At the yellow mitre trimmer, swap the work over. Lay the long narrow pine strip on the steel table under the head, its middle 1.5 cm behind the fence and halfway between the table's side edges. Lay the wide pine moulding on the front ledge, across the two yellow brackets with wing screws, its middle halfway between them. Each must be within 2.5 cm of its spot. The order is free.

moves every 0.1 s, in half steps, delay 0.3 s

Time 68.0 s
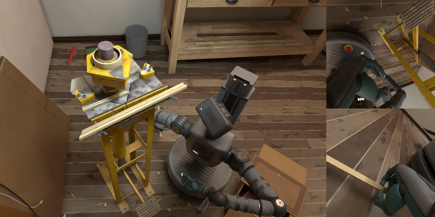C552 R524904505502600500600498503002t517534606i518557608m506545563r490542556l478542551e493800470 L548792360436500577500400500030t515476624i523431625m506431625r490460566l479461560e646764317

R500446500
R500446500
R500452500
R500460500
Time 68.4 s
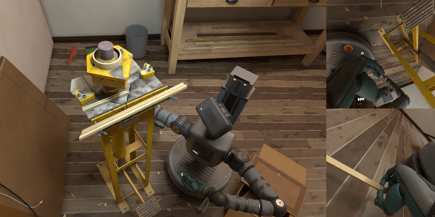C552 R524893505502600500600498503002t517534606i518557608m506545563r490542556l478542551e491788472 L548792360436500577500400500030t515476624i523431625m506431625r490460566l479461560e646764317

R500470500
R500478500
hold
R502496500
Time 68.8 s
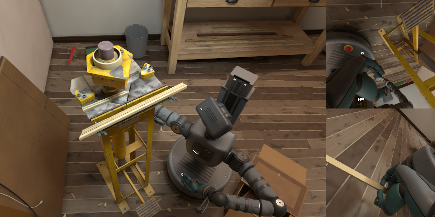C552 R524884505502600500600498503002t517534606i518557608m506545563r490542556l478542551e491778473 L548792360436500577500400500030t515476624i523431625m506431625r490460566l479461560e646764317

hold
hold
hold
R500496500 L502496500
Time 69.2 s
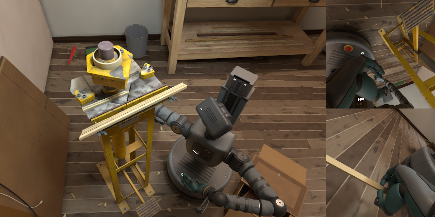C552 R524883505502600500600498503002t517534606i518557608m506545563r490542556l478542551e491777473 L548792360436500577500400500030t515476624i523431625m506431625r490460566l479461560e646764317

R500490500e502492502 L502490500e500490500
R500484500e502484502 L502484500e500482500
R500478500e500480500 L502478500e500476500
R500472500e500474500 L500472500e500472500
R500466500e500468500 L500466500e500468500
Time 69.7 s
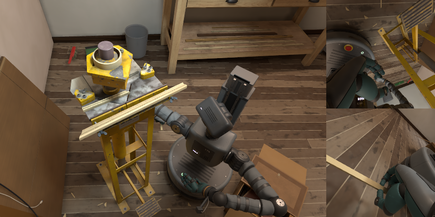C552 R524881505502600500600498503002t517534606i518557608m506545563r490542556l478542551e491774474 L548790360436500577500400500030t515476624i523431625m506431625r490460566l479461560e646762317

R500460500e500462500 L502460500e500466500
R502454500e502454500 L502452500e500460500
R500454500e502454502 L502454500e500458500
R500458500e500458500 L502458500e500458500
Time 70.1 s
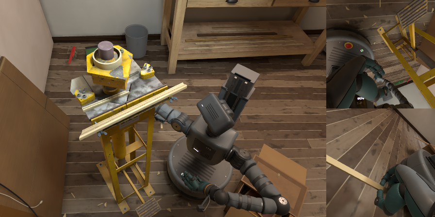C552 R524873505502600500600498503002t517534606i518557608m506545563r490542556l478542551e491767474 L548782360436500577500400500030t515476624i523431625m506431625r490460566l479461560e646755317

R500458500e500460500 L502460500e500460500
R502460500e500462500 L502460500e500460500
R502462500e500462500 L502462500e500460500
R500462500e500462500 L502462500e500460500
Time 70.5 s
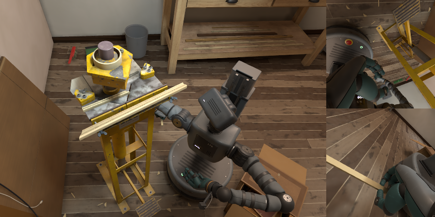C552 R524863505502600500600498503002t517534606i518557608m506545563r490542556l478542551e491757474 L548772360436500577500400500030t515476624i523431625m506431625r490460566l479461560e646746317

R500458500e500460500 L502460500e500460500
R500458500e500458500 L502458500e500460500
R502460500e500462500 L502460500e500462500
R500462500e500464500 L502462498e500464500
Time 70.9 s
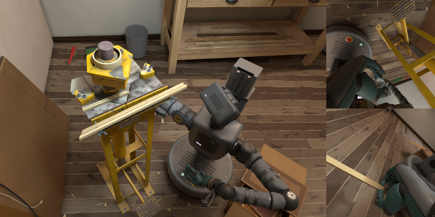C552 R524854505502600500600498503002t517534606i518557608m506545563r490542556l478542551e491748474 L548763360436500577500400500030t515476624i523431625m506431625r490460566l479461560e646737317

R500462500e500464500 L502462498e500462500
R500462500e500464500 L502462500e500460500
R502462500e500464500 L502462500e498462500
R502458500e500460500 L502460500e498460500
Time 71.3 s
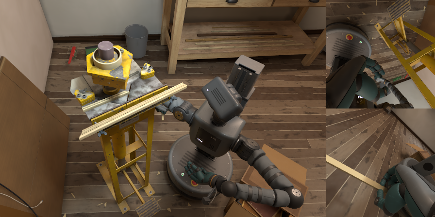C552 R523846505502600500600498503002t517534606i518557608m506545563r490542556l478542551e491740474 L548755360436500577500400500030t515476624i523431625m506431625r490460566l479461560e646729318

R502458500e500460500 L502458500e500458500
R500460500e500462500 L502460500e500460500
R500462498e500462500 L502462500e500462500
R502462500e500462500 L502462500e500462500
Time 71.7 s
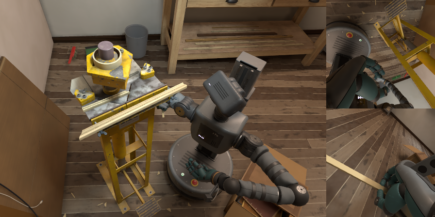C552 R524837505502600500600498503002t517534606i518557608m506545563r490542556l478542551e491731474 L548746360436500577500400500030t515476624i523431625m506431625r490460566l479461560e646720318

R502460500e500462500 L502460500e500462500
R500460500e500462500 L502460500e500462500
R500464500e500466500 L502464500e500464500
R502466500e500466500 L502466500e500464500
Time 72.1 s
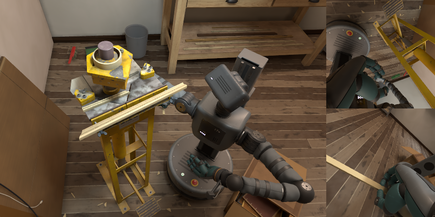C552 R524828505502600500600498503002t517534606i518557608m506545563r490542556l478542551e491722474 L548737360436500577500400500030t515476624i523431625m506431625r490460566l479461560e646711318

R502464500e502464500 L502464500e500464500
R502464500e500466500 L502464500e500466500
R500468500e500470500 L502468500e500468498
R502460500e500462500 L502460500e500462500
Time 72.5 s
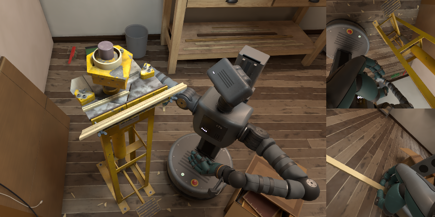C552 R524820505502600500600498503002t517534606i518557608m506545563r490542556l478542551e491714474 L548729360436500577500400500030t515476624i523431625m506431625r490460566l479461560e646703318

R500462498e500462500 L502462500e500462500
R502464500e500466500 L504466501e500464500
R502464500e500464500 L502464500e500462500
R502464500e500464500 L502462500e500464500
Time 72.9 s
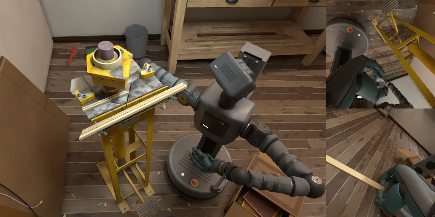C552 R524812505502600500600498503002t517534606i518557608m506545563r490542556l478542551e491706474 L548721360436500577500400500030t515476624i523431625m506431625r490460566l479461560e646695318

R500466500e500466500 L502464500e500466500
R500464500e500466500 L502466500e500466500
R502466500e500466500 L502466500e500468500
R502468500e500470500 L502468500e500470498
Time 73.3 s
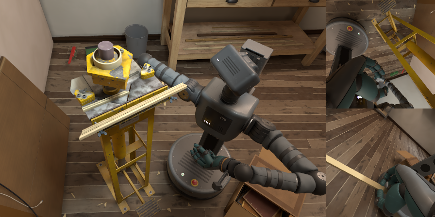C552 R523805505502600500600498503002t517534606i518557608m506545563r490542556l478542551e491699474 L548713360436500577500400500030t515476624i523431625m506431625r490460566l479461560e646687318

R502464500e500464500 L504464501e500464500
R502460500e500462500 L504462501e500460500
R502460500e500460500 L502460500e500458500
R500460500e500462500 L502460500e498460500
